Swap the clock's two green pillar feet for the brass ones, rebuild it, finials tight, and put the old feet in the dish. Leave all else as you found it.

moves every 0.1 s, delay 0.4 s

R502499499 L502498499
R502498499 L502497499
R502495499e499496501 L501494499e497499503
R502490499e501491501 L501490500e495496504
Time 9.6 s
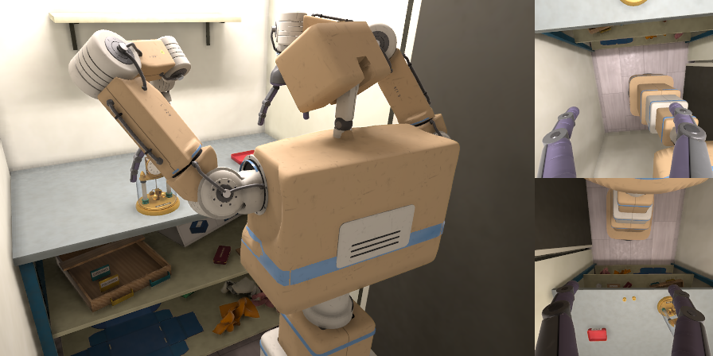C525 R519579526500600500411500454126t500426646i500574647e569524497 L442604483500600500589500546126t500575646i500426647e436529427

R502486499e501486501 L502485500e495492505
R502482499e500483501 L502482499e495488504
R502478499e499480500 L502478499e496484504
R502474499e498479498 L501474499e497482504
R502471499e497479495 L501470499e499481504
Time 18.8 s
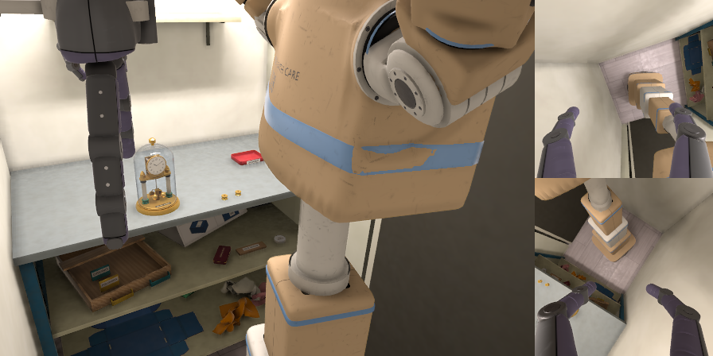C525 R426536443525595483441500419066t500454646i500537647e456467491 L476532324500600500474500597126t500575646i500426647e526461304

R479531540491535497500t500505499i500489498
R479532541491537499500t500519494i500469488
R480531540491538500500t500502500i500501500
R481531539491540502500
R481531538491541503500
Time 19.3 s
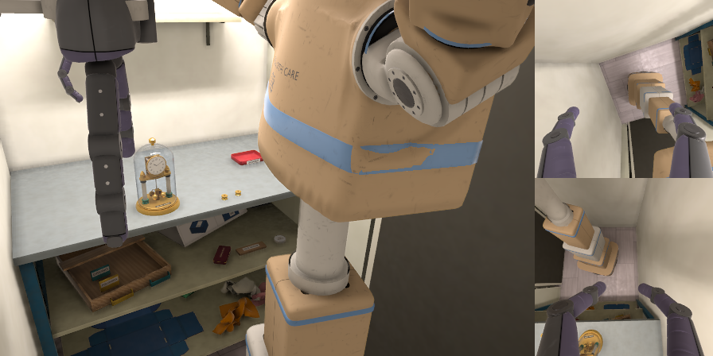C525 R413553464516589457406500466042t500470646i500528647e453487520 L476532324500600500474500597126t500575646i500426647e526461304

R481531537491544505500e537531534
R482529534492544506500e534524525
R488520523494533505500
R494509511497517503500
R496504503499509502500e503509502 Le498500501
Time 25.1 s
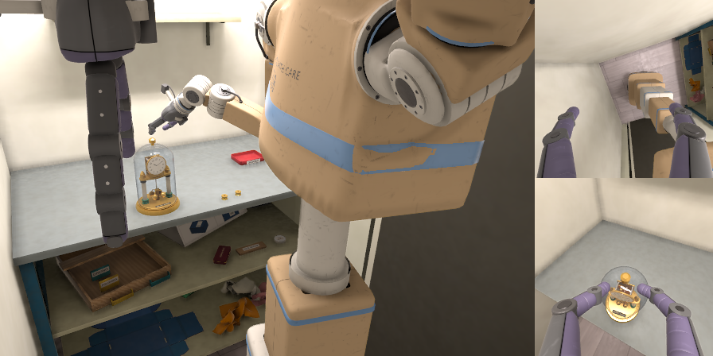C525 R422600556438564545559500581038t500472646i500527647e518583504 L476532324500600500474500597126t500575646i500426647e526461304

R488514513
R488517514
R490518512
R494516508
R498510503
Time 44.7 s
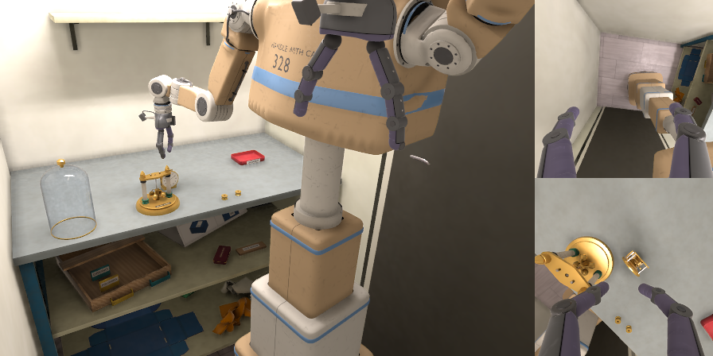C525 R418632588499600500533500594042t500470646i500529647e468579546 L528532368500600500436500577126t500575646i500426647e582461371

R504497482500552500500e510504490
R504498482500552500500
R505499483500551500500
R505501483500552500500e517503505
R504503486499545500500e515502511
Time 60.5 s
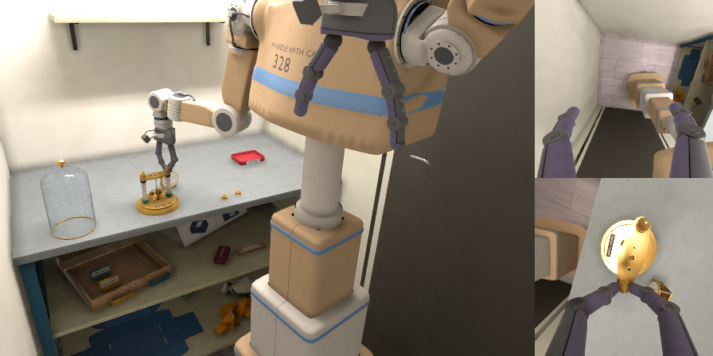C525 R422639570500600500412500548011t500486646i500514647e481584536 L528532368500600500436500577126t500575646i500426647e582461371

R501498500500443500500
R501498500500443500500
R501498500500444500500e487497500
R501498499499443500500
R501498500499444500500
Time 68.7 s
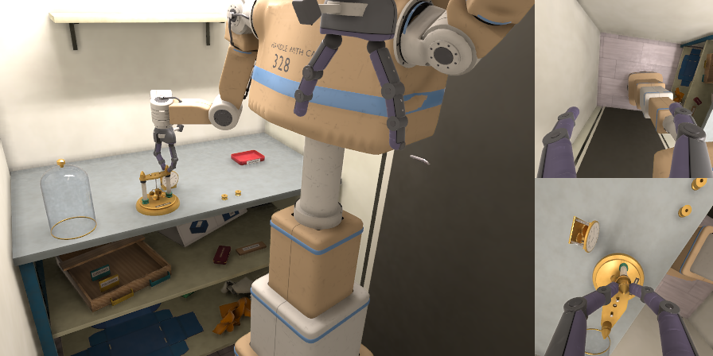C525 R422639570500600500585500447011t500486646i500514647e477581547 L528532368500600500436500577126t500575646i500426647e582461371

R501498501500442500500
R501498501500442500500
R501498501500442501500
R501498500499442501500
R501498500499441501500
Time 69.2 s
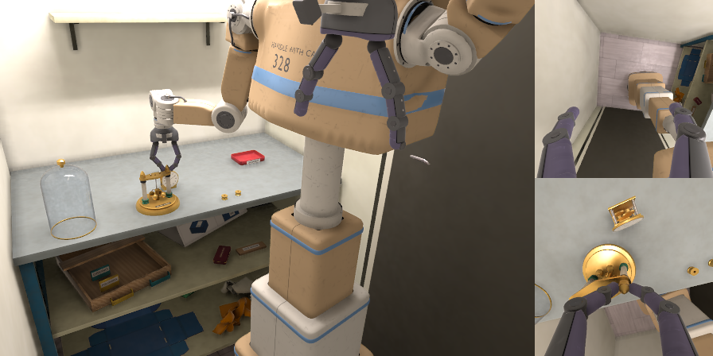C525 R422639570500600500591500541011t500486646i500514647e480583543 L528532368500600500436500577126t500575646i500426647e583461371

R501498500500443501500
R501498500500443501500
R501498500500441500500
R501498500500441500500
R501498500499443500500
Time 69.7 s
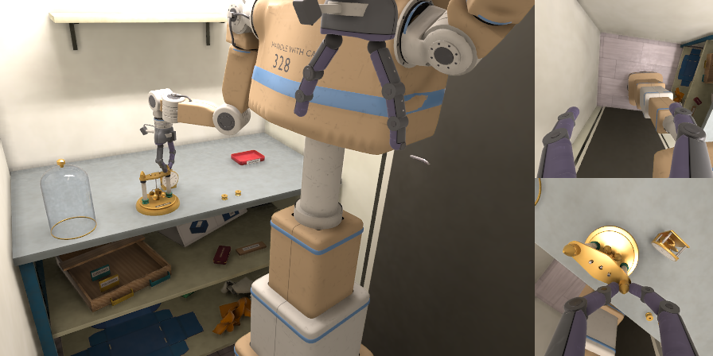C525 R422639570500600500511500599011t500486646i500514647e482584539 L528532368500600500436500577126t500575646i500426647e582461371

R500498500499443500500
R501498500499442501500
R501498500500441501500
R501498500500441500500
R501498500500443500500
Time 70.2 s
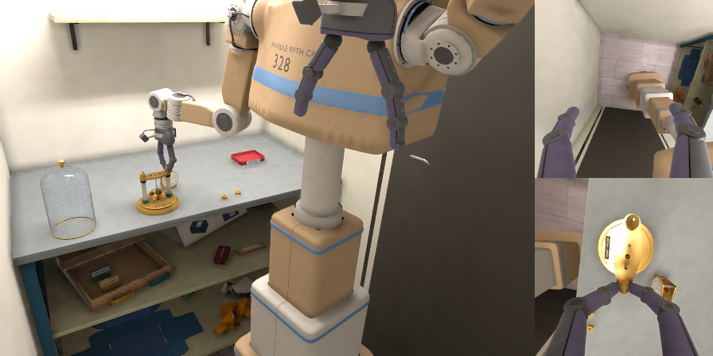C525 R422639570500600500420500560011t500486646i500514647e481584537 L528532368500600500436500577126t500575646i500426647e582461371

R501498500499442500500
R501498500500442500500
R501498500500442500500
R501498500500442500500e487497500
R501498500499442500500
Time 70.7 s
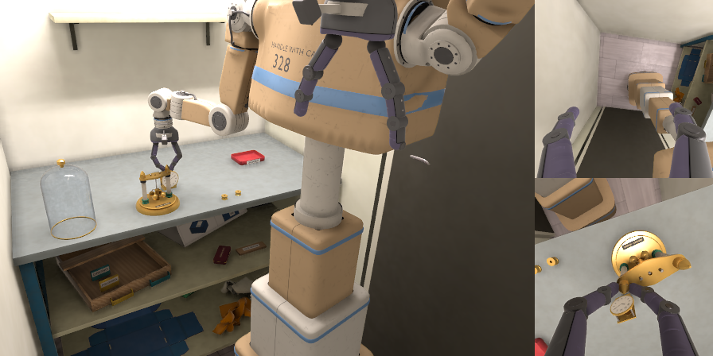C525 R422639570500600500408500461011t500486646i500514647e478583535 L528532368500600500436500577126t500575646i500426647e582461371

R501498500500442500500
R502498500500442500500
R502498500500441500500
R501498500499442500500e494498502
R501498500499446500500
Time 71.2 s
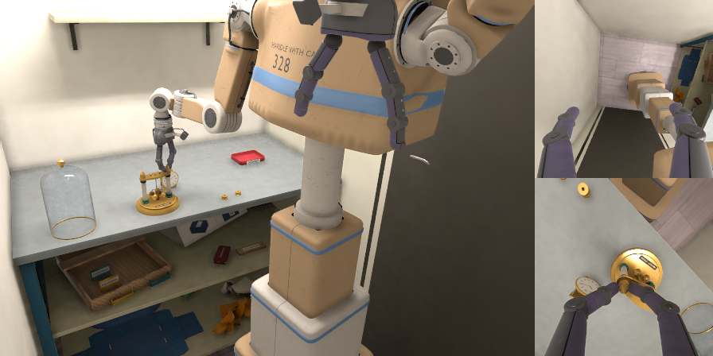C525 R422639570500600500486500401011t500486646i500514647e473582535 L528532368500600500436500577126t500575646i500426647e582461371

R502497500500457500500e499500499
R501497500500471500500
R501497500500479500500e501501498
R501497500500482501500
R502497500500489501500
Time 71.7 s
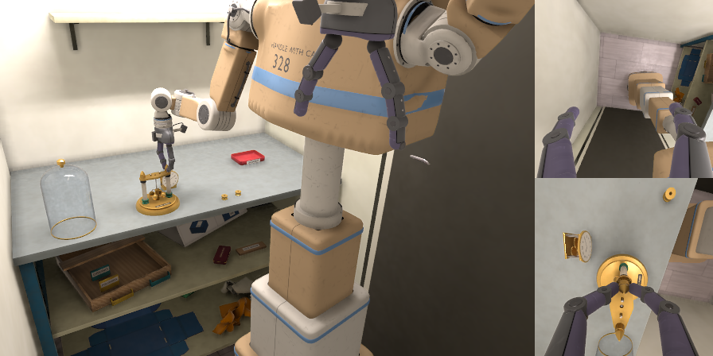C525 R422639570500600500576500435011t500486646i500514647e470581536 L528532368500600500436500577126t500575646i500426647e583461371

R501498500500496500500
hold
hold
R502489501500502500500
R503481501500508500500
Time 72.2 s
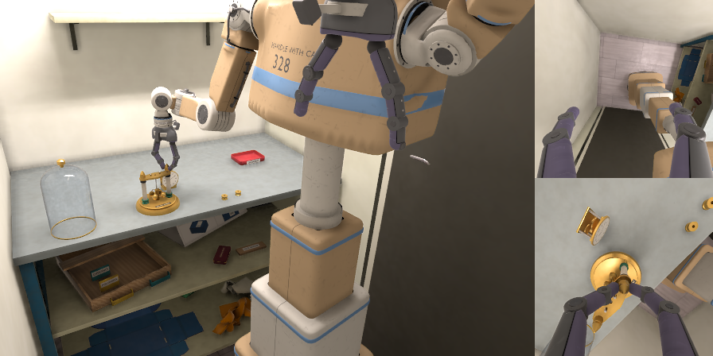C525 R422638570500600500593500462011t500486646i500514647e470581535 L528532368500600500436500577126t500575646i500426647e582461371

R507480500500525500500
R512485501500542500500
R515492502500551500500
R516499502500553499500
R515504502500555499500
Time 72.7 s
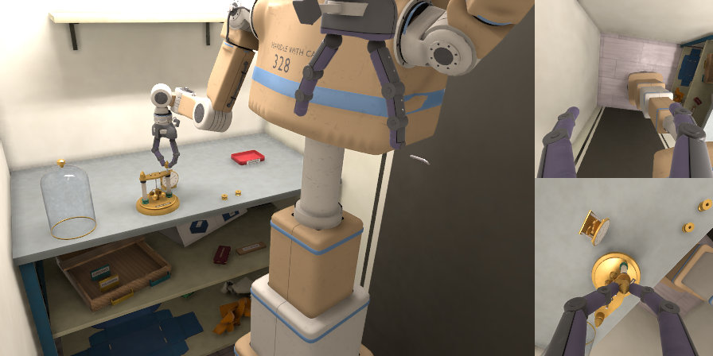C525 R422634570500600500589500454011t500486646i500514647e467580530 L528532368500600500436500577126t500575646i500426647e582461371

R514506502501554500500
R515507502501554500500
R515508502500554500500
R515509502500554500500
R515511502500554500500
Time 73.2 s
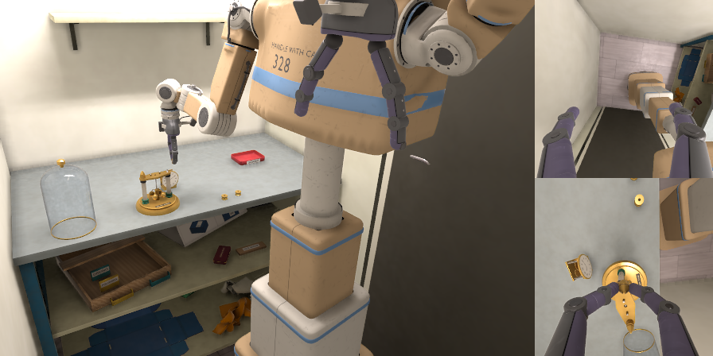C525 R429633571500600500517500401011t500486646i500514647e475583528 L528532368500600500436500577126t500575646i500426647e582461371

R515513502500554500500
R515517502500555500500
R515521502500555500500
R515527502500553500500
R513536502500550500500
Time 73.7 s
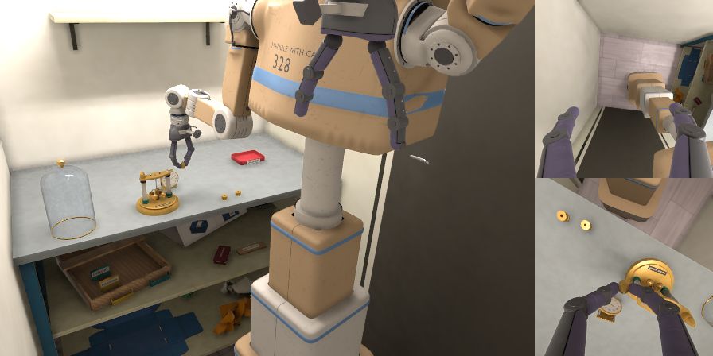C525 R437638573500600500428500430011t500486646i500514647e486585528 L528532368500600500436500577126t500575646i500426647e582461371

R512544502501544500500
R509546501501530500500
R505541501501515500500
R502527501500506501500
R501515501
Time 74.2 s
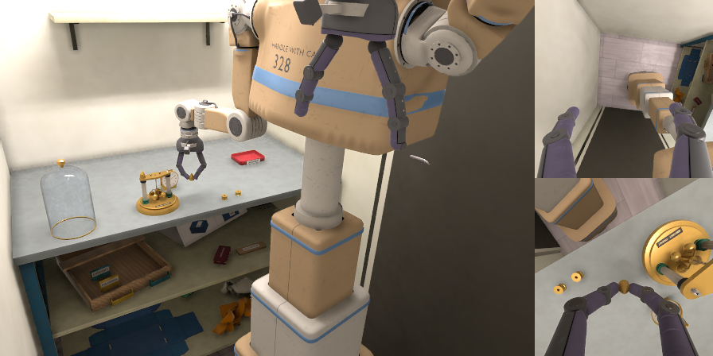C525 R444653574500600499401500517011t500486646i500514647e494585531 L528532368500600500436500577126t500575646i500426647e582461371

R500505500
hold
hold
R501499500
hold
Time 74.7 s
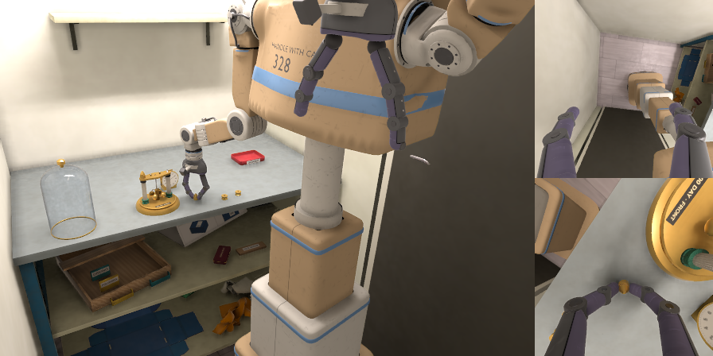C525 R445669574500600500408500538011t500486646i500514647e493585533 L528532368500600500436500577126t500575646i500426647e582461371

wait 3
R500500500
hold
hold
R501499501
Rt500506498i500490496
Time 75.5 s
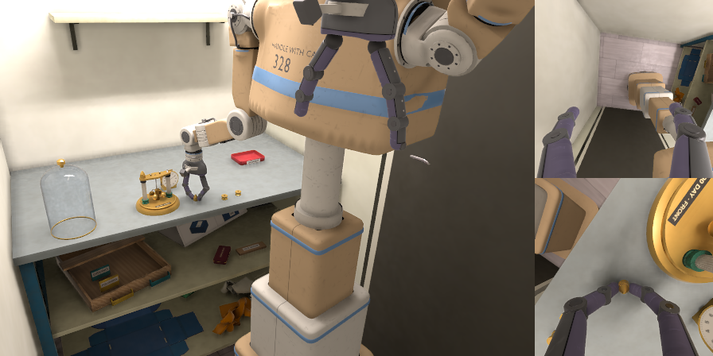C525 R445669574500600500407500538011t500486646i500514647e493585533 L528532368500600500436500577126t500575646i500426647e582461371

Rt500500499i500499500
Rt500498500i500502500
Rt500496500i500504500
Rt500493500i500508500
hold
Rt500497500i500504500
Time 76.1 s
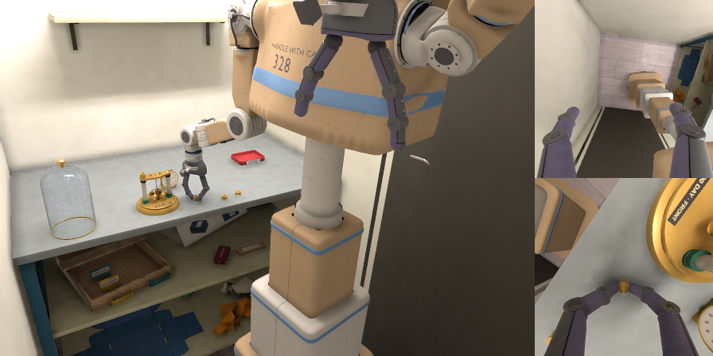C525 R445669574500600500407500538015t500484646i500515647e493585533 L528532368500600500436500577126t500575646i500426647e582461371

hold
R501495500
R501486500
R499473500500503500500
R496459499500509500500
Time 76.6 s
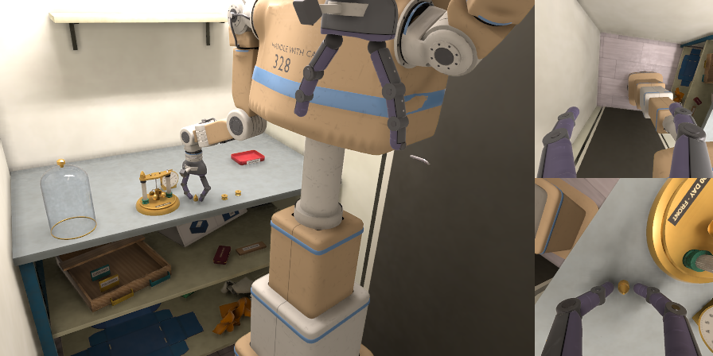C525 R445670574500600500407500538028t500477646i500522647e493585533 L528532368500600500436500577126t500575646i500426647e582461371

R492453497500520499500
R486452495500533499500
R480458494500543500500
R478466493499549500500
R477474492499552500500
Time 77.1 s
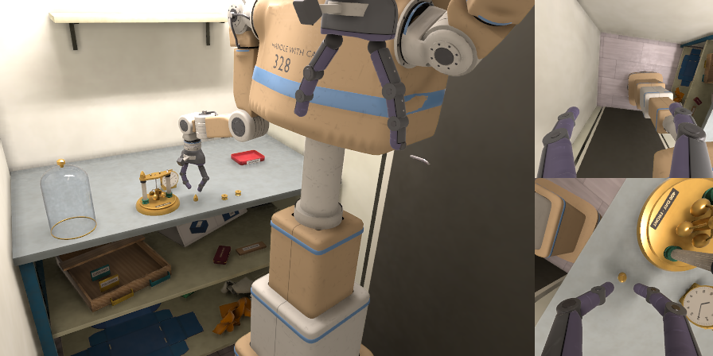C525 R443654573500600500414500550028t500478646i500522647e495585530 L528532368500600500436500577126t500575646i500426647e582461371

R477480492500552500500
R477483492500553500500
R478486492499552500500
R478488492499552500500e482496514
R477487491500553500500e480495514
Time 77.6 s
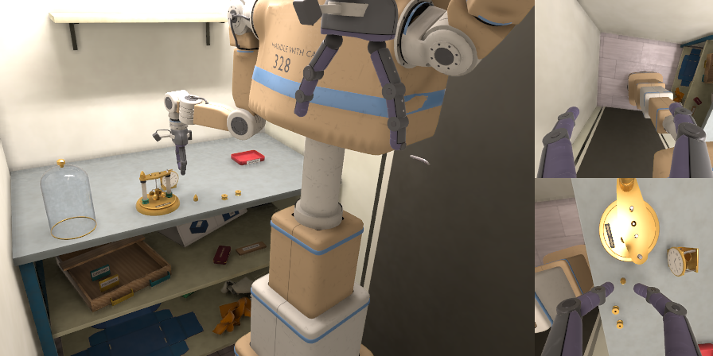C525 R432638569500600501482499598028t500478646i500522647e491585538 L528532368500600500436500577126t500575646i500426647e582461371

R477487491500553500500e479494514
R477488492500553500500e477493514
R477489492500553500500e475492511
R477490492500553500500
R478494492500552500500
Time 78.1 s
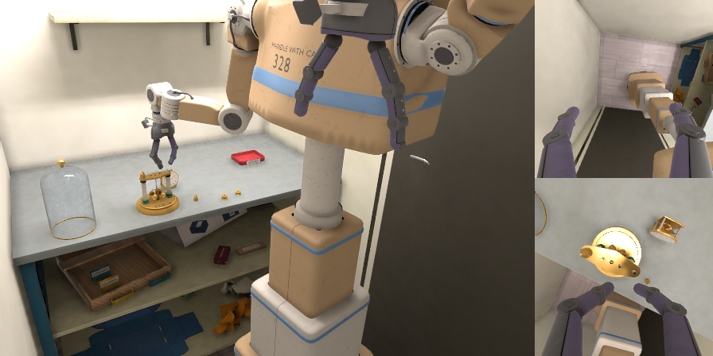C525 R420632563500600500568500573028t500478646i500522647e482583546 L528532368500600500436500577126t500575646i500426647e582461371

R478499492500552500500
R481505493500544500500
R488510495500528501500
R495511497500514501500
R500505499500505500500
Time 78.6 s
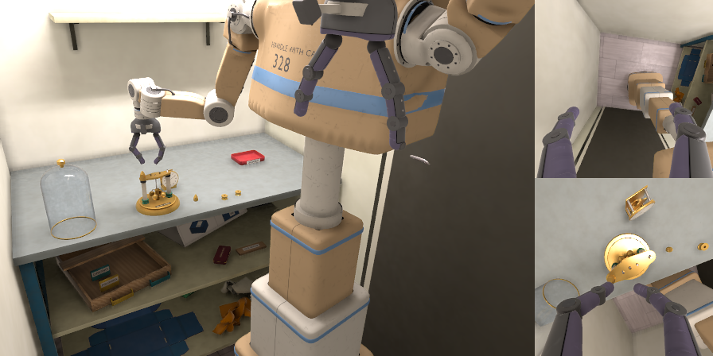C525 R408629559501600500599500487028t500478646i500522647e469578548 L528532368500600500436500577126t500575646i500426647e583461371

R501500500500501500500
hold
hold
R501503500
R502508500
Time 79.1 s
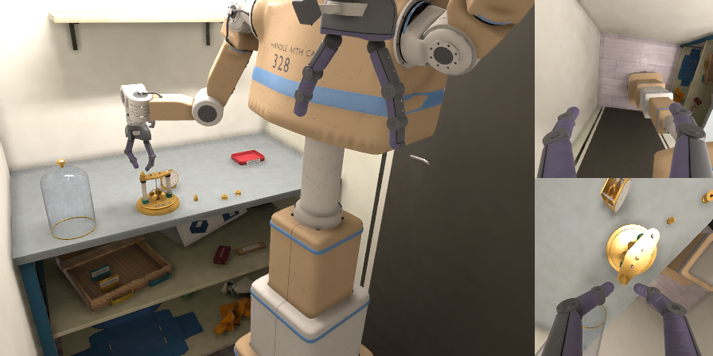C525 R404633557500600500592500461028t500478646i500522647e464578544 L528532368500600500436500577126t500575646i500426647e583461371

R502512499
R501513500
R501511500
R502507500
hold
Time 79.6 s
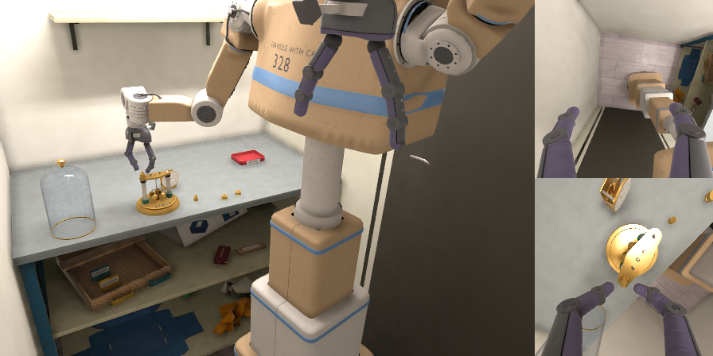C525 R404636557500600500592500461028t500478646i500522647e464578541 L528532368500600500436500577126t500575646i500426647e583461371

hold
R501499500
hold
Rt500505500i500495500
R501498500
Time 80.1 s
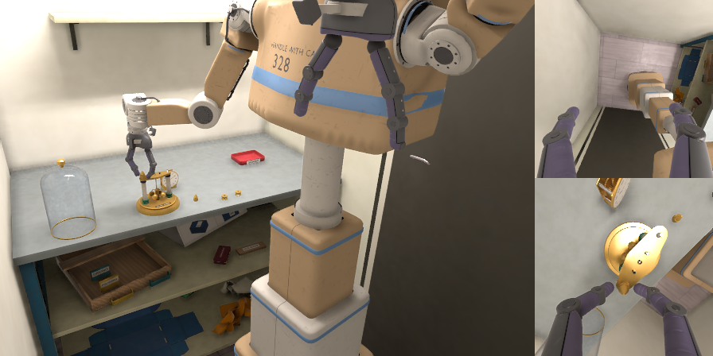C525 R405640557500600500592500461028t500478646i500522647e463578538 L528532368500600500436500577126t500575646i500426647e583461371

Rt500505500i500495500
Rt500505500i500494500
Rt500505500i500495500
Rt500501500i500494500
Rt500504498i500494497
Rt500510495i500485493
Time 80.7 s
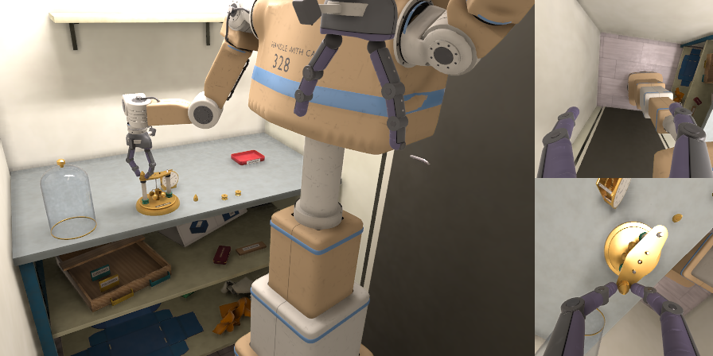C525 R404640557500600500592500461016t500484646i500516647e463578538 L528532368500600500436500577126t500575646i500426647e583461371

Rt500516493i500478489
Rt500517493i500477489
R501498500500496501500i500477489
R501498500500477501500
R502498500500457500500
R502498500500445500500t500515493
R501498500500444500500
R502498500500443501500
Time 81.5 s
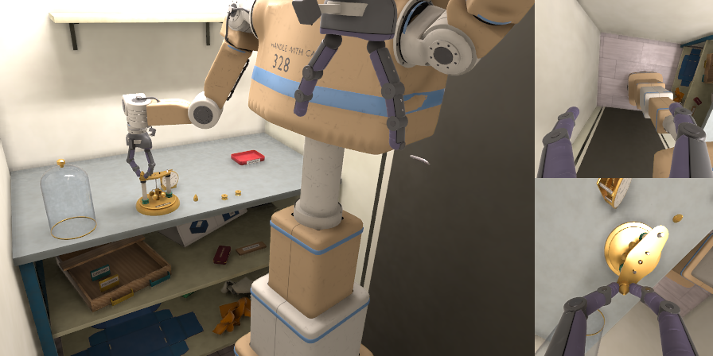C525 R404640557500600500594500466011t500486646i500514646e464579538 L528532368500600500436500577126t500575646i500426647e583461371

R502498500499444501500
R501498500499444500500
R501498500500444500500
R502498500500444501500
R502498500499444501500
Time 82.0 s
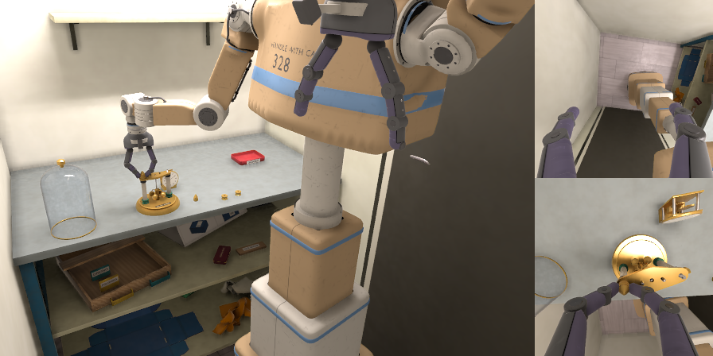C525 R405640557500600500581500559011t500486646i500513646e468580538 L528532368500600500436500577126t500575646i500426647e583461371

R502498500499443500500
R501498500500443500500
R501498500500443501500
R502498500499444501500
R502498500499444500500
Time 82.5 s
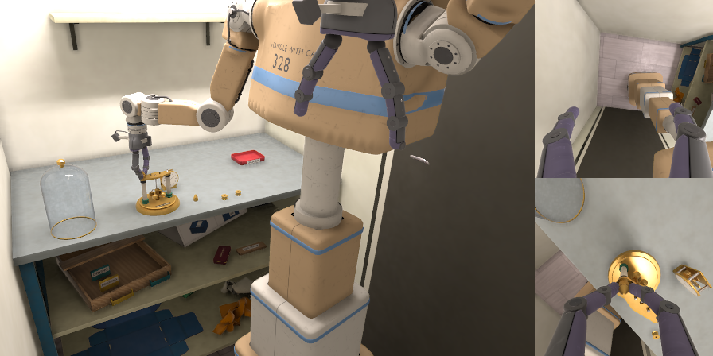C525 R405640557500600500493500600011t500486646i500513646e470581538 L528532368500600500436500577126t500575646i500426647e583461371

R501498500500444500500
R501498500500444500500
R502498500500444500500
R502498501500443500500
R501498501499443500500e489495506
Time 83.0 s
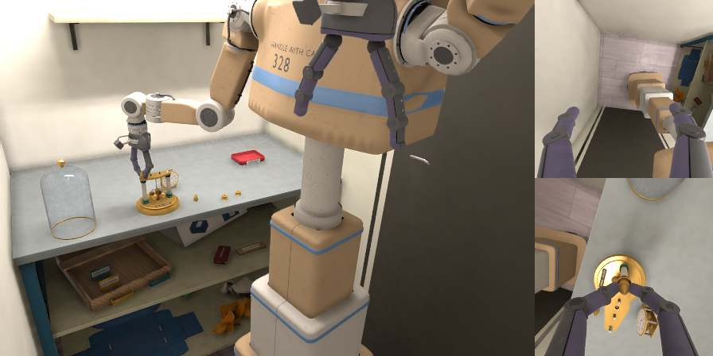C525 R405640557500600500411500546011t500486646i500514646e469581538 L528532368500600500436500577126t500575646i500426647e583461371

R501498500499443500500
R501498500500443500500
R501498500500443500500
R501498501500443500500
R501498501500443500500e491495508
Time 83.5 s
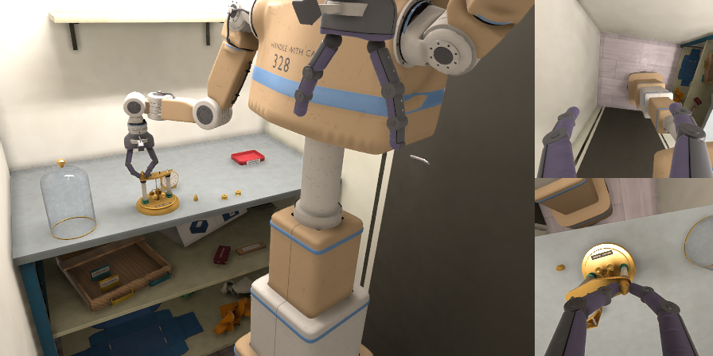C525 R404640557500600500414500449011t500486646i500514646e466579540 L528532368500600500436500577126t500575646i500426647e583461371

R501498500500444500500e494497505
R501498500500444499500e497498502
R501498500500444500500e499499500
R502498500500443500500e499500500
R502498500500443500500e499500500
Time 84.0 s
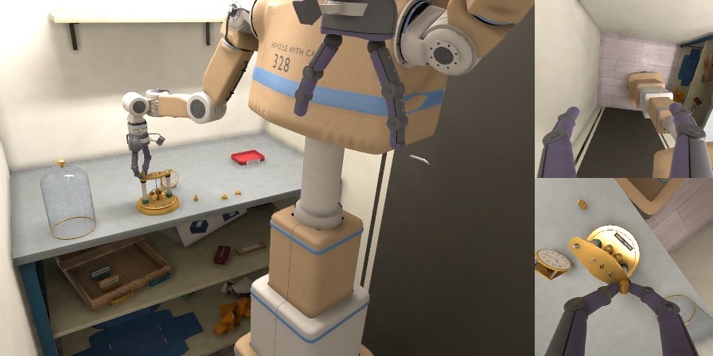C525 R404640557499600500498500400011t500486646i500514646e462577543 L528532368500600500436500577126t500575646i500426647e583461371

R501498500500443500500e500500500
R501498500500447500500e501500499
R502498500500466500500
R502498500500487500500
hold
